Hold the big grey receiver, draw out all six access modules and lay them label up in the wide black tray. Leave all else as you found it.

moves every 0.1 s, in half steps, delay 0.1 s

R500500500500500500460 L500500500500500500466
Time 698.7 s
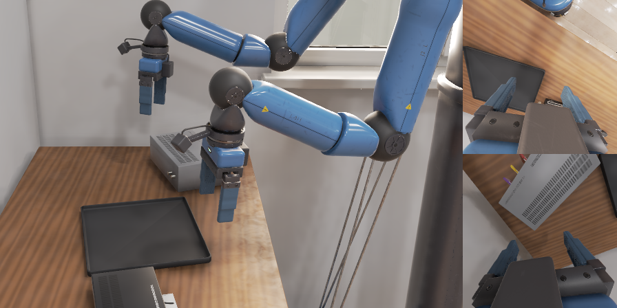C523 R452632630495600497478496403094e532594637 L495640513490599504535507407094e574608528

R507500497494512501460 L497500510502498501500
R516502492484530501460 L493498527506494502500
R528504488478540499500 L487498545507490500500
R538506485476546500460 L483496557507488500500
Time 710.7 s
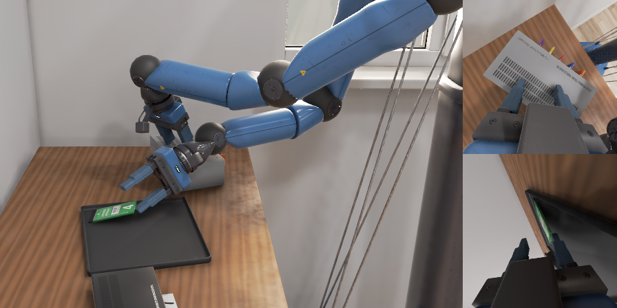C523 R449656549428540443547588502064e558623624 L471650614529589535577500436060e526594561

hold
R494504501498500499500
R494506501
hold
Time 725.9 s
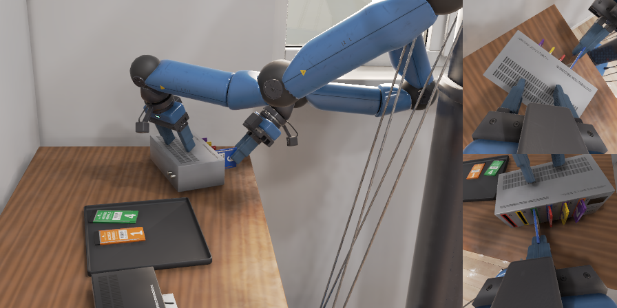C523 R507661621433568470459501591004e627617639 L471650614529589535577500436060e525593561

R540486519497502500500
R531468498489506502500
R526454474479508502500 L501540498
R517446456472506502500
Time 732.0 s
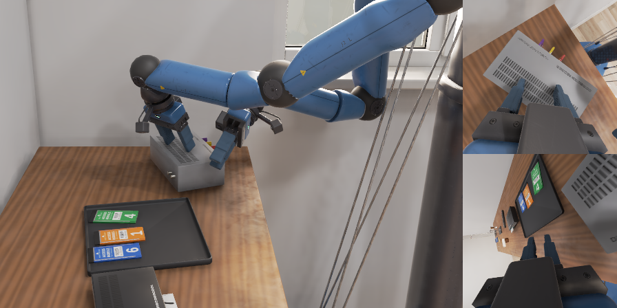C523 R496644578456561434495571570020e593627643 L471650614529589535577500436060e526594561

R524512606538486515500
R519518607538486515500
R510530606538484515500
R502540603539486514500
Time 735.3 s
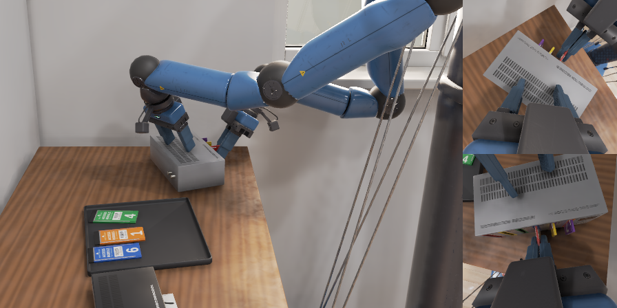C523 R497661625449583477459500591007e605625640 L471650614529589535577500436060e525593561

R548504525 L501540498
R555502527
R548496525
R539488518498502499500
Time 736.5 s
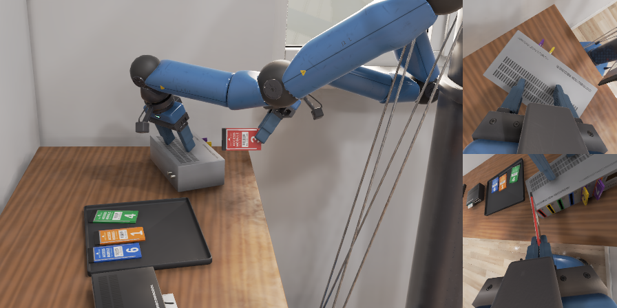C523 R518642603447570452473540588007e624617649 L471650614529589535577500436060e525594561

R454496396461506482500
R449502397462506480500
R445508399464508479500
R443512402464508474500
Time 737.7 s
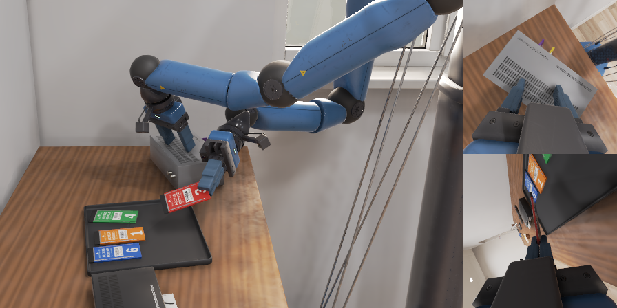C523 R486648539469543415528589535007e570627632 L471650614529589535577500436060e526594561

R460522449477504471500
R472520470478504472500
R483514490487504483500
R488508499496502495500
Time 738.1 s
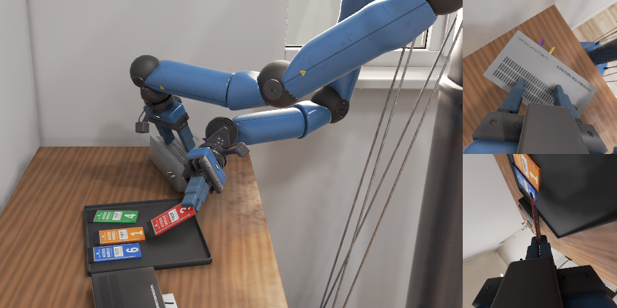C523 R481651531474535410544587522007e563625627 L471650614529589535577500436060e526594561

hold
hold
R490518503
R490530503500500500540
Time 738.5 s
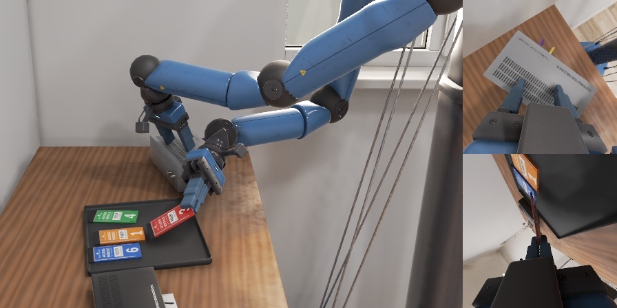C523 R481653531474536410545587521007e562624626 L471650614529589535577500436060e525594561

R492524504498500499540
R493510503498500499540
R493504503501500498540
R494504501501500498540
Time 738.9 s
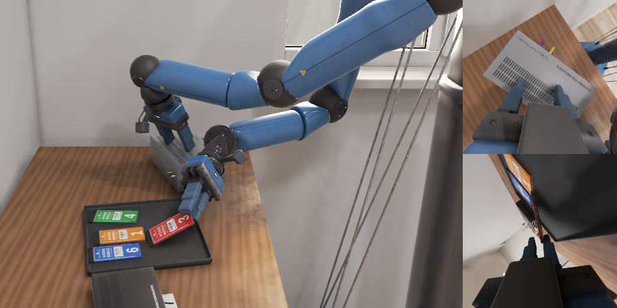C523 R481655531474536410545587521032e562624626 L471650614529589535577500436060e525594561

R493504500500500500531
hold
hold
hold
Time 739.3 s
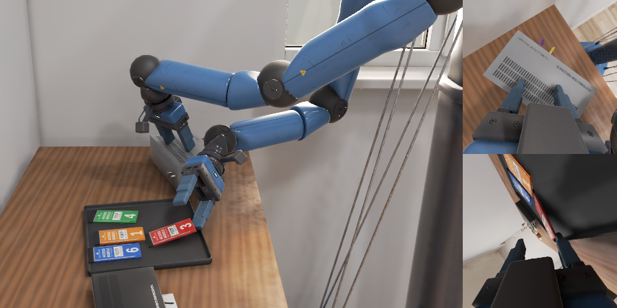C523 R481655531474535410544587522063e562624626 L471650614529589535577500436060e525594561

hold
R502498504504500478500
R515494511510500463500
R523486529513496482500
R529482548513490509460
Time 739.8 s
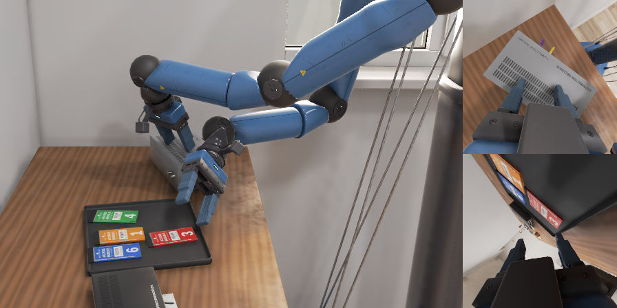C523 R485653534481544412556578527063e563625627 L471650614529589535577500436060e526594561

R531480567515486521460
R530480581517486524460
R528482592520486527500
R526486598523484526471
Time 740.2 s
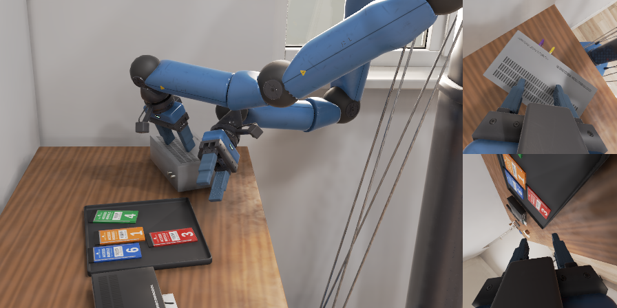C523 R493648551480552417538582542035e574627635 L471650614529589535577500436060e525594561

R522488602526484526500
R517490606528484525500
R515492609530482524500
R512496610531482525500
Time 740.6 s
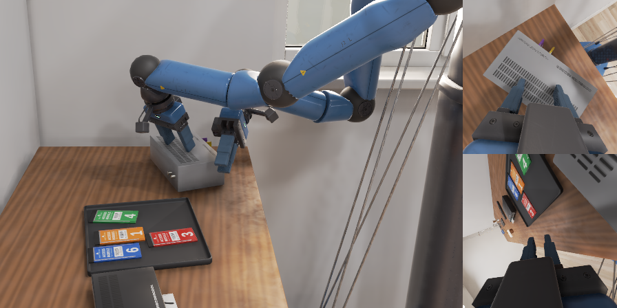C523 R499644574478564426515577562020e584628640 L471650614529589535577500436060e525594561

R508502609532484523500
R506508611534484522500
R501518612535482523500
R496528608536482521500
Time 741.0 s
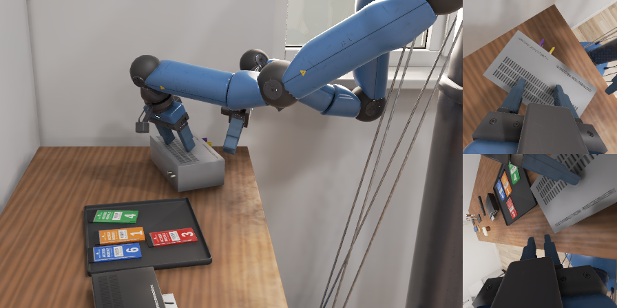C523 R501645598473576441494560580020e591627640 L471650614529589535577500436060e525594561

R491536605536484519500
R486542598536484519500
R483546589536484519500
R480546579534484517500
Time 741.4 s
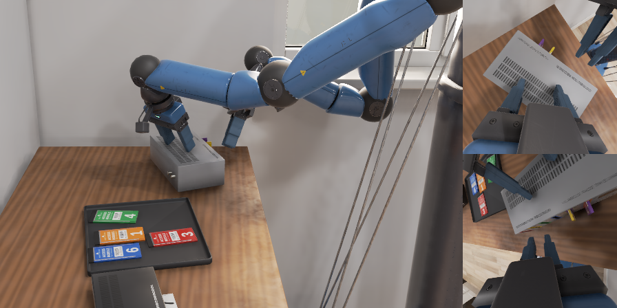C523 R500653619467585459476535591020e595627639 L471650614529589535577500436060e526594561

R478542568533484516500
R476538554533484516500
R473528535531486515500
R474518518528488513500
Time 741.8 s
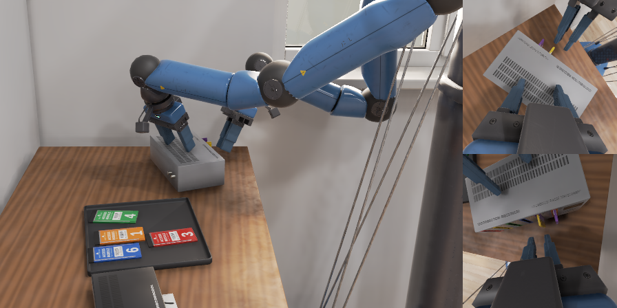C523 R496659631460588475463509592020e596627638 L471650614529589535577500436060e526594561

R481512509517492507500
hold
hold
R494504501500500500500
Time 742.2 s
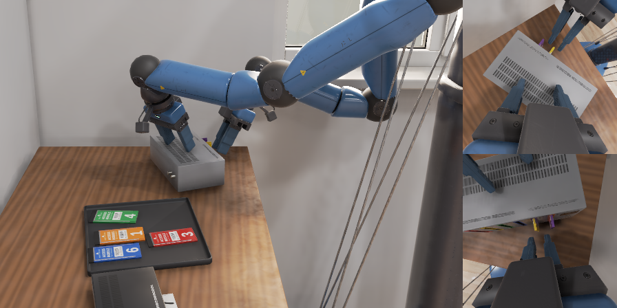C523 R495660632457588480459501591020e597627639 L471650614529589535577500436060e525594561

hold
R490504500
R476504495
R464504489
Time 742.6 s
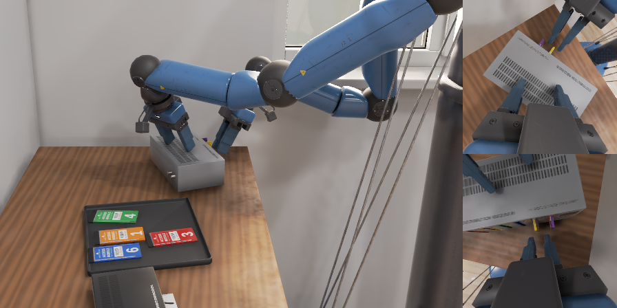C523 R493660631457588481459500591020e595627639 L471650614529589535577500436060e525594561

R465504487
R471504492501500498480
R481504496
R488504499
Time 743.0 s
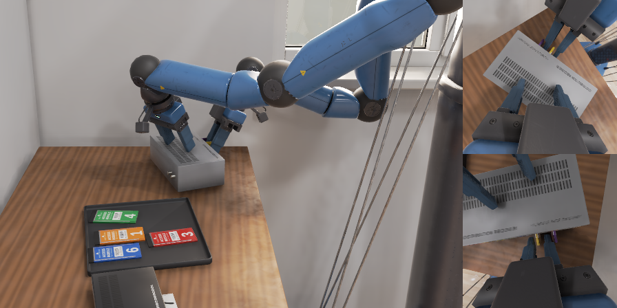C523 R488660629457588481459500591020e590627639 L471650614529589535577500436060e526594561

hold
hold
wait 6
R499504504
R507504507
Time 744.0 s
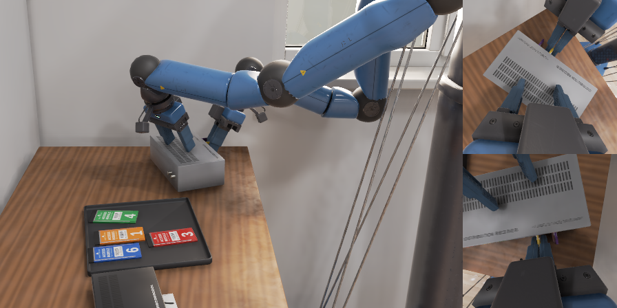C523 R488660629457588481459500591006e590627639 L471650614529589535577500436060e526594561

R516504512
R525504516
R539504521
R542504523 L501540498
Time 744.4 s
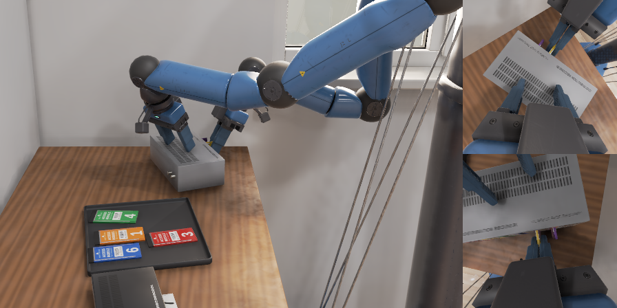C523 R493660631457588481459500591006e596627639 L471650614530589536577500436060e525593561

R547504524
R553502526
R548496525
R542488518498500499500
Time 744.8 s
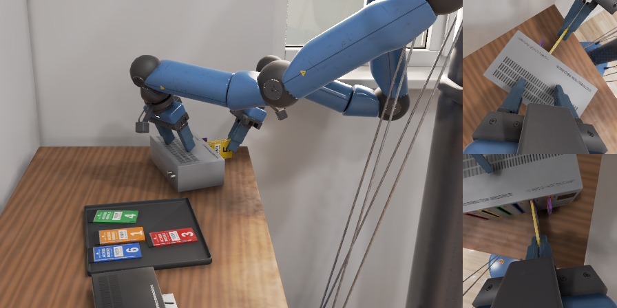C523 R505660636457588481459500591006e608624635 L471650614529589535577500436060e525593561

R535474493491500491500
R530462465483500486500
R528454444476500485500
R528452431469500485500
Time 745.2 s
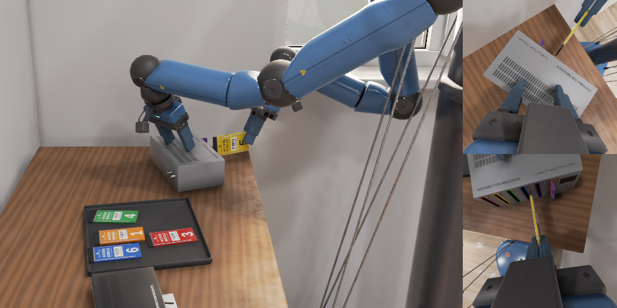C523 R514653633462589474460510591006e611623635 L471650614529589535577500436060e525594561

R521452416465500487500
R511456407462500487500
R498466397461500486500
R487476392461502486500
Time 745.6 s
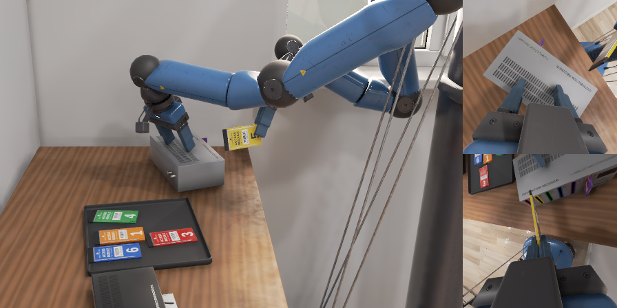C523 R520642614470582452463536585006e610624639 L471650614529589535577500436060e525593561

R478488388463504483500
R469496389464506481500
R464504390464508481500
R460510392465508480500
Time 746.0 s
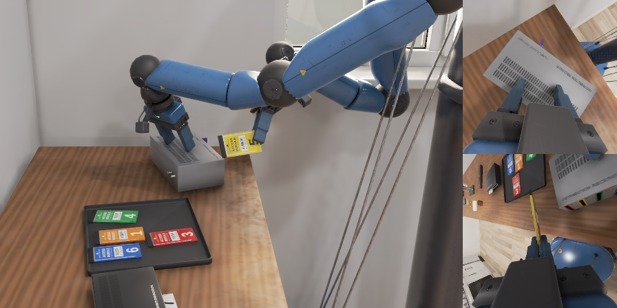C523 R516639589477570432472562573006e601626643 L471650614529589535577500436060e526594561

R457514395466510478500
R453514397468510477500
R449516399470510476500
R448518401473512476500
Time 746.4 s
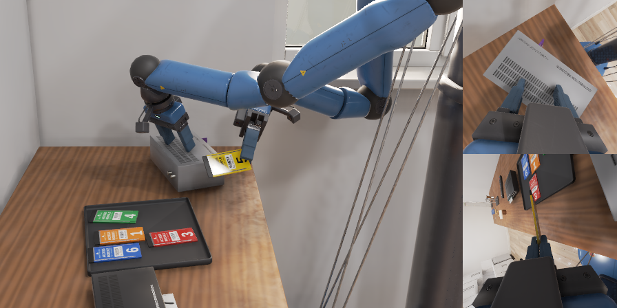C523 R508642566482555419488581558006e589628642 L471650614529589535577500436060e525594561

R448518401474512474500
R448516401476512475500
R445514401479512475500
R444514403480510473500
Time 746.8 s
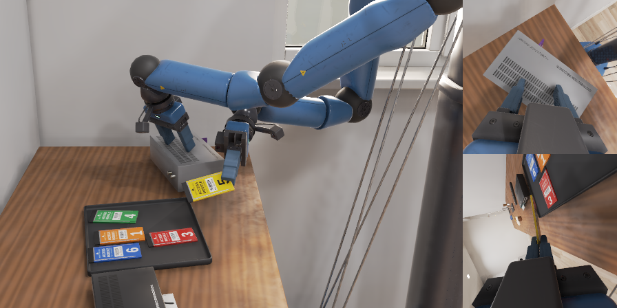C523 R498645545483543411508590542006e574627635 L471650614529589535577500436060e525594561

R446516404480510473500
R450518409483512473500
R454518420486510475500
R460518432486510475500
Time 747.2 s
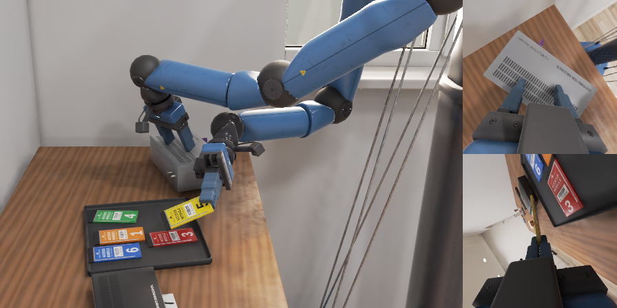C523 R488648524484534407529592528006e561624623 L471650614529589535577500436060e525594561

R468520452486510475500
R477520471489508477500
R485512487493506485500
R492506497
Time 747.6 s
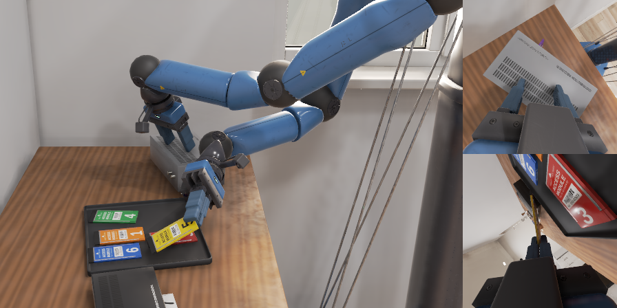C523 R483651515483528406545588518006e555621618 L471650614529589535577500436060e526594561

hold
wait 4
R493502500
hold
hold
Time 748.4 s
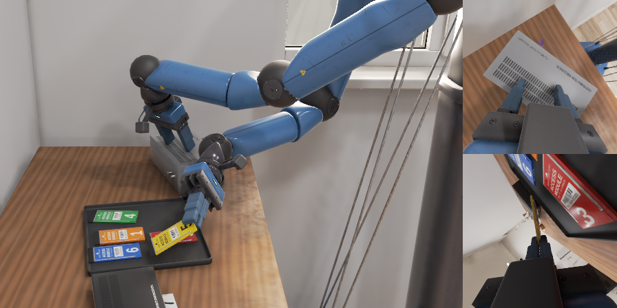C523 R483651515483528406546587517006e555621618 L471650614529589535577500436060e525594561

hold
R493518503
R492532504500500500540
R490524503500500500540
R492510501501500498540
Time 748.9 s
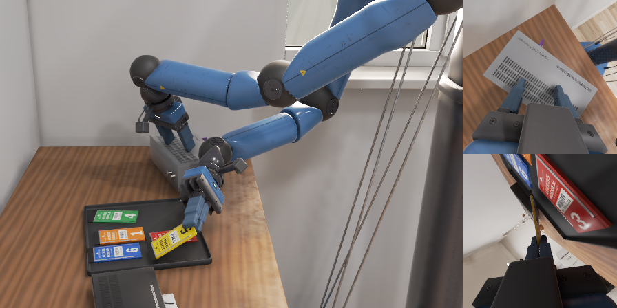C523 R483655515483528406546587517007e554620618 L471650614529589535577500436060e525594561

R493504503501500498540
R493504503498500499536
hold
hold
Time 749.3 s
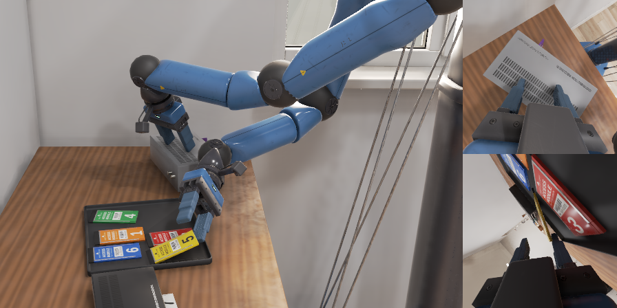C523 R483655515483528406546587517050e554620618 L471650614529589535577500436060e525594561

R494502501
hold
hold
hold
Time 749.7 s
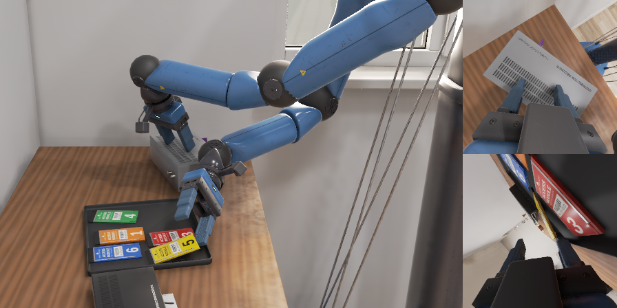C523 R483655515483528405546587517064e554620618 L471650614529589535577500436060e525594561

R502500504505498479500
R513494509511498464500
R520486527511498481500
R528482547510494507460
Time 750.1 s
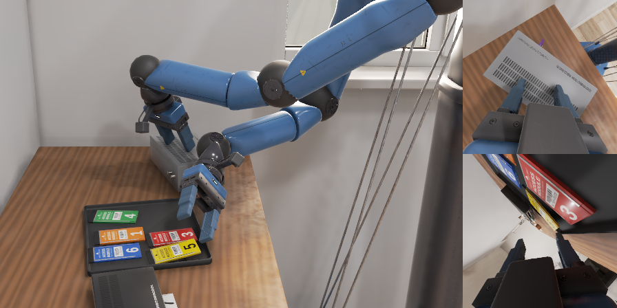C523 R487653518488536407558578523064e556621620 L471650614529589535577500436060e525594561

R529482565509490519460
R525484578509490521460
R521486587514490522500
R521486594515488523466
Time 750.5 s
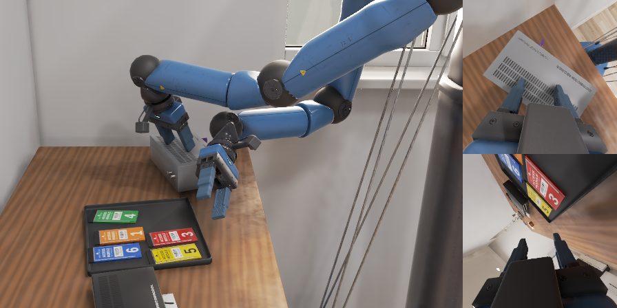C523 R494648534488542410543584534040e567626630 L471650614529589535577500436060e525594561

R516488601517488524500
R513490605518488523500
R512490607521488522500
R510492609525486523500
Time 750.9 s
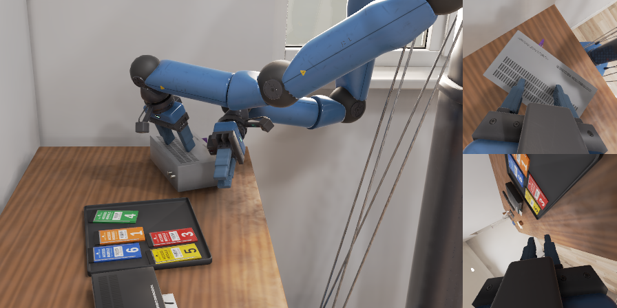C523 R499645557487552416524584548020e578628637 L471650614529589535577500436060e525594561

R506494608526486522500
R502496610528486523500
R499500610529486521500
R498506612529486521500
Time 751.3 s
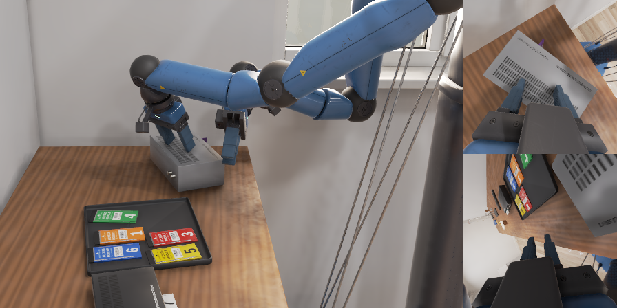C523 R501643581484566427504575566020e584628640 L471650614529589535577500436060e525594561

R495510613532486521500
R491518612532488521500
R486526611533488519500
R484532607533486519500
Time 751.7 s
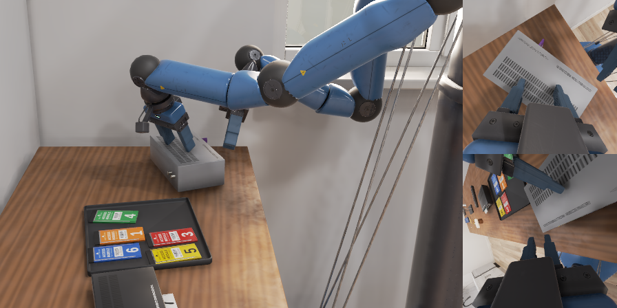C523 R501646606479579442487556582020e587628639 L471650614529589535577500436060e525594561

R481538602533486519500
R478542595533488516500
R477542587533488516500
R474542577533488516500
